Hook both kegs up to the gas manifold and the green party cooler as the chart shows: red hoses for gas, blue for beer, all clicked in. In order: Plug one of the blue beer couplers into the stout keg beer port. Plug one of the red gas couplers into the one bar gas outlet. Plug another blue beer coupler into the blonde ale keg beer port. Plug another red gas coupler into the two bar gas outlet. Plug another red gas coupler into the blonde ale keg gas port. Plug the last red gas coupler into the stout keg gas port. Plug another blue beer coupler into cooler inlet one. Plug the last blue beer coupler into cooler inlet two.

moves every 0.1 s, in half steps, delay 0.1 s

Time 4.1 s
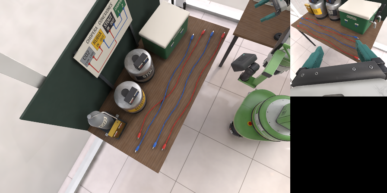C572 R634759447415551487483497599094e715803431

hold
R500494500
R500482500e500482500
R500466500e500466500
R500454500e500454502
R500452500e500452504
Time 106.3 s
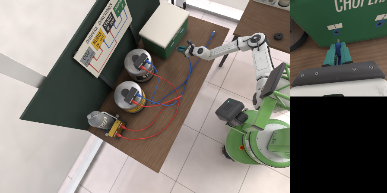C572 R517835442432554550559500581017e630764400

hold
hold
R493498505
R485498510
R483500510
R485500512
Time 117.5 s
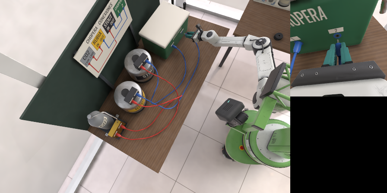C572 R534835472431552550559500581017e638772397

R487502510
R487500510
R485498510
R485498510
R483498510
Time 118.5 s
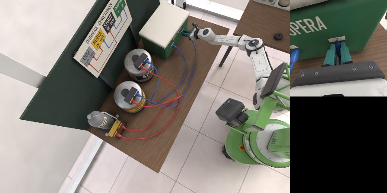C572 R528835477430552549558501581017e629775398

hold
R489498509
R497498504
R504498498
R506498497
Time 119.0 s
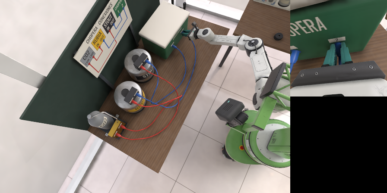C572 R527835477431553550558500581017e628774398

hold
hold
R504498498500500500521
hold
hold
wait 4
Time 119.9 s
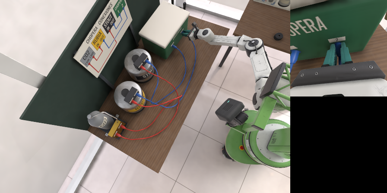C572 R527835477431552550559500581017e629775398

hold
hold
hold
R504494498
R509488493
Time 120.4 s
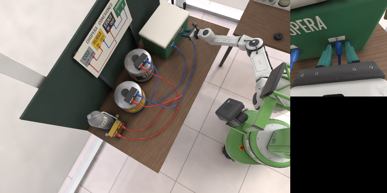C572 R528835477431552550559500581038e629775398

R520472485
R532456478
R543438471
R548430464498498498500
R550422462
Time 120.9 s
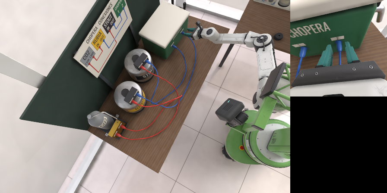C572 R533828473431552551559500581038e639764399

R550420462498500496500
R546422466495500495500
R541430469495500495500
R531444476
R522462483498498498500
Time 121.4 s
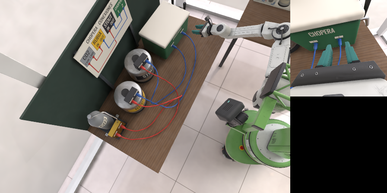C572 R547806463433556549559500581038e652737395

R511480491498498498500
R504492498
hold
hold
hold
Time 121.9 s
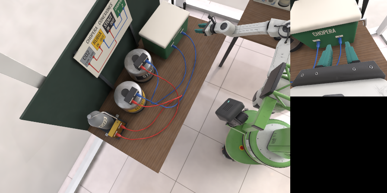C572 R551800461433557548558500581038e655731393

hold
hold
hold
hold
hold
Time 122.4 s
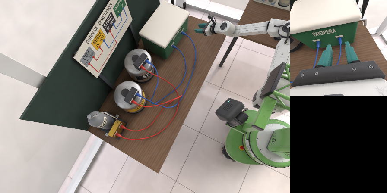C572 R550800461433557548558500581038e655731393

hold
hold
hold
hold
hold
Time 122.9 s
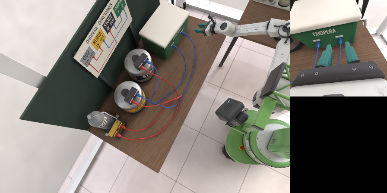C572 R550800461433557548558500581038e655731393

done
